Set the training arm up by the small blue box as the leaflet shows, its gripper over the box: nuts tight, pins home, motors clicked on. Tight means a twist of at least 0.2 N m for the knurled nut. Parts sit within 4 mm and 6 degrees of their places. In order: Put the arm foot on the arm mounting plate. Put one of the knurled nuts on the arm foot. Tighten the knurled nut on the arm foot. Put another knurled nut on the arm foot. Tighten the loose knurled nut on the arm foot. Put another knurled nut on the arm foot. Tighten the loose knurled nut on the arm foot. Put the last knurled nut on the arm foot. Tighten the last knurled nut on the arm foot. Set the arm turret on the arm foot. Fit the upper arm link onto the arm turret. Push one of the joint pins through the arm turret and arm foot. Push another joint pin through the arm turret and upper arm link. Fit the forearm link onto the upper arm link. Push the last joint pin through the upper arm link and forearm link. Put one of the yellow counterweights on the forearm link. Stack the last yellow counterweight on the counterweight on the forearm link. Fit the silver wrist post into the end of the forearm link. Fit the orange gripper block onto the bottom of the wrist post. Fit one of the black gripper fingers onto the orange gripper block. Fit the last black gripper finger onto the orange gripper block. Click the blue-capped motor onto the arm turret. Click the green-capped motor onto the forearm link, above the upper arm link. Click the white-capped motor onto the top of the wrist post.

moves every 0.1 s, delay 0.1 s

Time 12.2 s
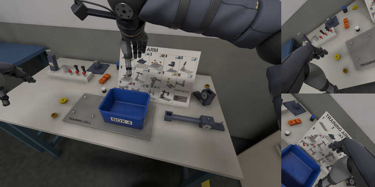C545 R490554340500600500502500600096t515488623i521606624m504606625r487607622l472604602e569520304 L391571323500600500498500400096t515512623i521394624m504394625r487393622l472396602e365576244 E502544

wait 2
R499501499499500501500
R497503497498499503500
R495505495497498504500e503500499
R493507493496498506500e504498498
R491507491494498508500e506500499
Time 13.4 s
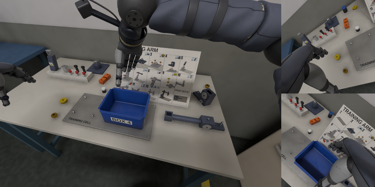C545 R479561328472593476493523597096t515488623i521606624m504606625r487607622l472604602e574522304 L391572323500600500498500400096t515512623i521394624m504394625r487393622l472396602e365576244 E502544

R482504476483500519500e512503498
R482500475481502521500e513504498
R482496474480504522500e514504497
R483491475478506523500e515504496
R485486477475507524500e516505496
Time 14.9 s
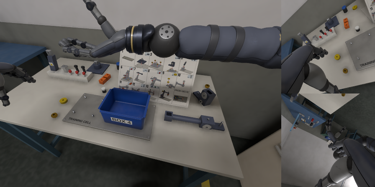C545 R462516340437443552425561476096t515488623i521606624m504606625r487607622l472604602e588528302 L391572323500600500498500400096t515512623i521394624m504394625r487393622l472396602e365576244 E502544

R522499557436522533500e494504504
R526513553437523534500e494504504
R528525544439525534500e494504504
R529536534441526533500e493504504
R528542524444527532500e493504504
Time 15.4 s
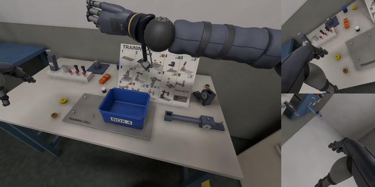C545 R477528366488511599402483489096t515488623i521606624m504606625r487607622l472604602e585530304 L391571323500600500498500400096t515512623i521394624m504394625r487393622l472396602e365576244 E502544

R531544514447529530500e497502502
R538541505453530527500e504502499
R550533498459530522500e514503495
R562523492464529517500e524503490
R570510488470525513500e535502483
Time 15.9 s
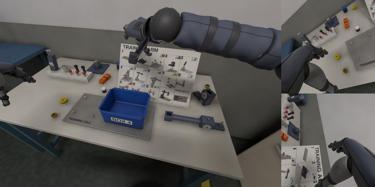C545 R502551366510583555433465566096t515488623i521606624m504606625r487607622l472604602e591533302 L391572323500600500498500400096t515512623i521394624m504394625r487393622l472396602e365576244 E502544

R571500486479518508500e540501477
R567494484485513505500
R562493482488510504500
R556494480489508504500
R550495478490506503500
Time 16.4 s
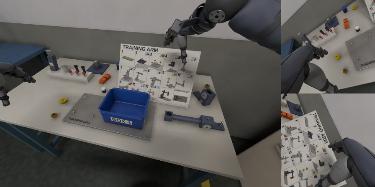C545 R538551356509597523456483588096t515488623i521606624m504606625r487607622l472604602e612535288 L391572323500600500498500400096t515512623i521394624m504394625r487393622l472396602e365576244 E502544

R545495478491505503500
R539495477492505503500
R534496477492504503500
R529497479493503503500
R525497481494502503500
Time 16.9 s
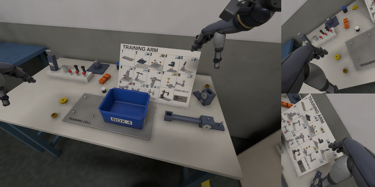C545 R558549344504600508465494593096t515488623i521606624m504606625r487607622l472604602e624538275 L391571323500600500498500400096t515512623i521394624m504394625r487393622l472396602e365576245 E502544

R521498482495502503500
R517498485496502502500
R513498488497501501500
R509499491498501501500
R506500494
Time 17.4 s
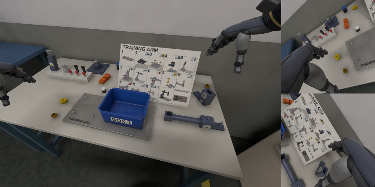C545 R567548336500600501468499595096t515488623i521606624m504606625r487607622l472604602e629540268 L391571323500600500498500400096t515512623i521394624m504394625r487393622l472396602e365576244 E502544

R503500497499500500500
hold
hold
hold
B500500505
B500500513
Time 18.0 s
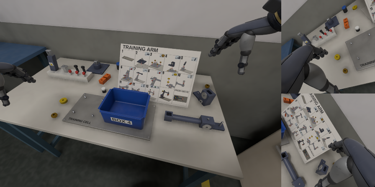C545 R568548335500600500468500595096t515488623i521606624m504606625r487607622l472604602e629540267 L391571323500600500498500400096t515512623i521394624m504394625r487393622l472396602e365576244 E502544

B500500524
R498499500 L499500499 B500500534
B500500544
L499500499 B500500552
R499500500 B500500559
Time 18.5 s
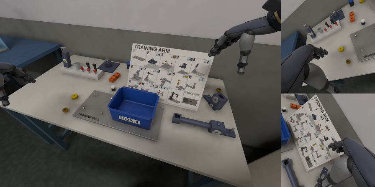C545 R567548335500600500468500595096t515488623i521606624m504606625r487607622l472604602e629540267 L391571322500600500498500400096t515512623i521394624m504394625r487393622l472396602e365576244 E502544

B500500565
B500500570
R499500500 L499500499 B500500575
B500500578
B500500579
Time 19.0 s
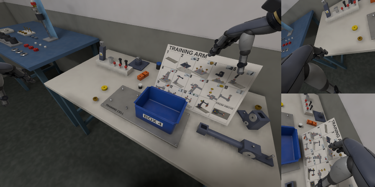C545 R567548335500600500468500595096t515488623i521606624m504606625r487607622l472604602e629540267 L391571322500600500498500400096t515512623i521394624m504394625r487393622l472396602e365576244 E502544

B500500579
B500500578
B500500575
L500500500 B500500571
B500500565
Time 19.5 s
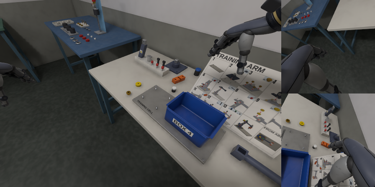C545 R567548335500600500468500595096t515488623i521606624m504606625r487607622l472604602e627540271 L391571322500600500498500400096t515512623i521394624m504394625r487393622l472396602e365576241 E502544

B500500559
B500500552
L501500500 B500500544
R501500500 B500500534
L501499501 B500500524
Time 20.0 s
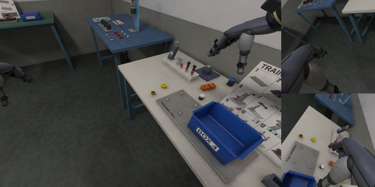C545 R567548335501600500468500595096t515488623i521606624m504606625r487607622l472604602e629540268 L391572322500600500498500400096t515512623i521394624m504394625r487393622l472396602e366576244 E502544

R502500499 B500500514
R502500499 L502499501 B502500505
B510500501
B524500500
L500502503 B538500500
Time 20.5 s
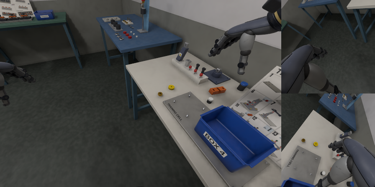C544 R567548335500600501468499595096t515488623i521606624m504606625r487607622l472604602e629540269 L391571323500600500498500400096t515512623i521394624m504394625r487393622l472396602e365576246 E502544

B549500500
B556500500
B558500501
B555500501
B549500501
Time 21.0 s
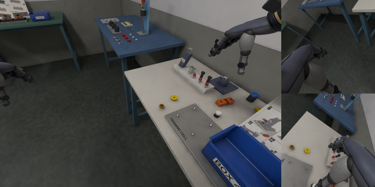C545 R567548335500600500468500595096t515488623i521606624m504606625r487607622l472604602e629540270 L391572323500600500498500400096t515512623i521394624m504394625r487393622l472396602e365576247 E502544

B540500500
B527500500
B512500500
B502500496
B499500488
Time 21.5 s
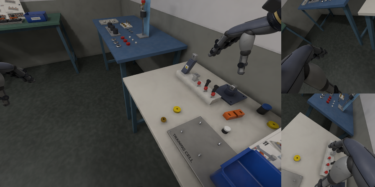C545 R567548335500600500468500595096t515488623i521606624m504606625r487607622l472604602e629540266 L391572323500600499498499400096t515512623i521394624m504394625r487393622l472396602e365576244 E502544

B499500479
R502501502 B500500470
R502501501 L501500502 B500500461
L501499500 B500500453
L501499499 B500500446
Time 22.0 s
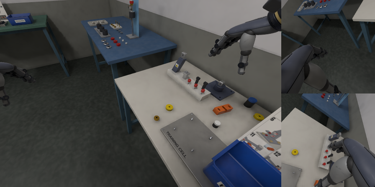C545 R568548335500600500468500595096t515488623i521606624m504606625r487607622l472604602e629540267 L391571323500600500498500400096t515512623i521394624m504394625r487393622l472396602e365576244 E502544

R501500499 B500500439
L501500501 B500500433
B500500429
B500500426
B500500422
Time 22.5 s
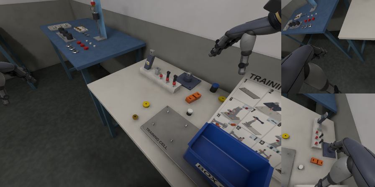C545 R568548335500600500468500595096t515488623i521606624m504606625r487607622l472604602e631540263 L391571323500600500498500400096t515512623i521394624m504394625r487393622l472396602e366575248 E502544

L500500500 B500500420
B500500419
R501500499 B500500419
B500500420
B500500423
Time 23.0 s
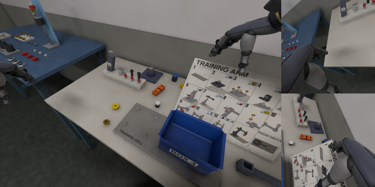C545 R568548334500600500468500595096t515488623i521606624m504606625r487607622l472604602e631540263 L391571323500600500498500400096t515512623i521394624m504394625r487393622l472396602e366575248 E502544

B500500427
B500500431
R499499500 B500500435
B500500441
B500500449
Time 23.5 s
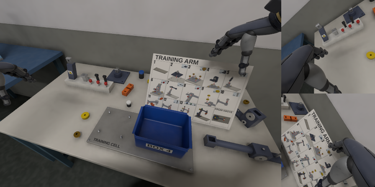C545 R568548335500600500468500595096t515488623i521606624m504606625r487607622l472604602e630540264 L391571323500600500498500400096t515512623i521394624m504394625r487393622l472396602e366575247 E502544

R499500500 L499500499 B500500457
B500500464
B500500472
B500500482
R499500501 B500500491
